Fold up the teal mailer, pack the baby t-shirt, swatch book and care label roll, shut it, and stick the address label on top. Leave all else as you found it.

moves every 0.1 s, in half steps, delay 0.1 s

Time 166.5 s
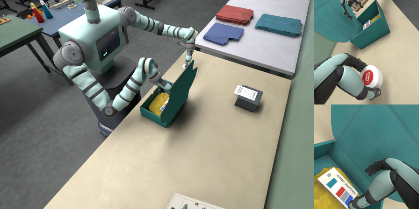C552 R506668392503600498587497452070t513498605i518581605m504581605e432666370 L545682468500600499509501600049t514488604i518425607m503428605e503653546

R461490466495476496500 L441460408500508500500t498483497i500503500e530504441
R464488468497478496500 L441464408500508500500e529500434
R464484468497478496500 L438466407497510501500e528498427
R464484468496476494500 L436470406497510501500e525498423
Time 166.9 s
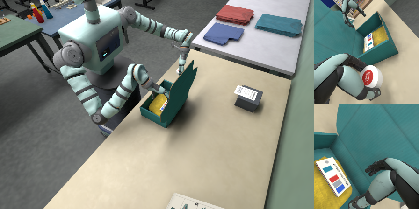C552 R498667385507600496595493468070t513498605i518581605m504581605e421665360 L532674448500600500515500599049t513488604i518425607m503427605e510652534

R464486468496476494500 L436476406500512500500e520500415
R466484469497478496500 L433480407500512500500
R468486469497478496500 L430486410498512499500
R468486469495478496500 L426490412497510501500
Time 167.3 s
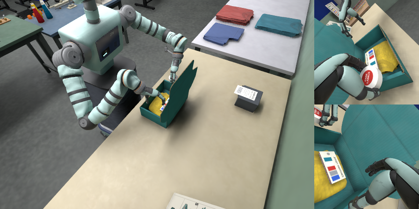C552 R491664377511599495598488486070t513498605i518581605m504581605e409663352 L518669427500600500523500597049t513488604i518425607m503427605e514652515

R467486471495478496500 L426494417497510501500e491508412
R472490476497478496500 L431496426498508499500e485508420
R476492480497482496500 L440504441498506499500e481508436
R487494490 L464540468e473528472
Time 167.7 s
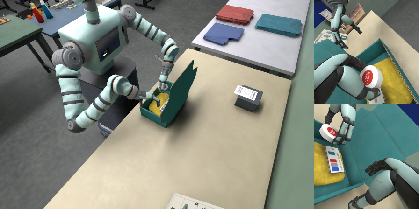C552 R485662371516599495599485504070t513498605i518581605m504581605e398661348 L502668408500600500531500595049t513488604i518425607m503427605e513652497

R496496500500498500500 L488576492499502502500e464548501
L500584504
L502574505
R499498502 L499556502
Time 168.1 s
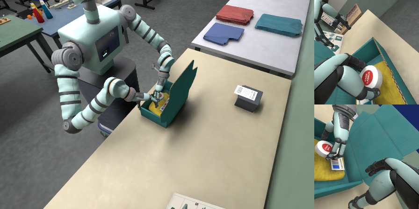C552 R483661369517598495598484508070t513498605i518581605m504581605e395661348 L497682403499600500533500595049t513488604i518425607m503427605e506660494

L499538502
L498524504
L499512502
Li499503500m502514497
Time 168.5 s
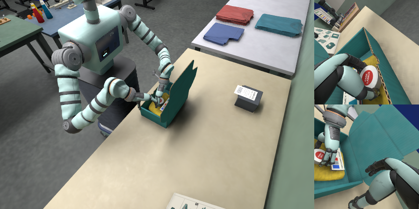C552 R483661369517598495598484508070t513498605i518581605m504581605e395661348 L497692403499600500533501595049t513488604i518425607m503427605e503665496

hold
L499504502
hold
hold
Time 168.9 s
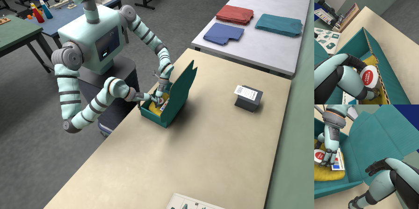C552 R483661369517598495598484508070t513498605i518581605m504581605e395661348 L497692403499600499533501595049t512488604i517425607m504427605e502665496

hold
R501498503
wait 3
Lt500491499i500502500m500507499
Lt501500500i501500500m500501500
Lt500501500i500499500m500499500
Lt500502500i500498500m500499500
Lt500502500i500497500m500498500
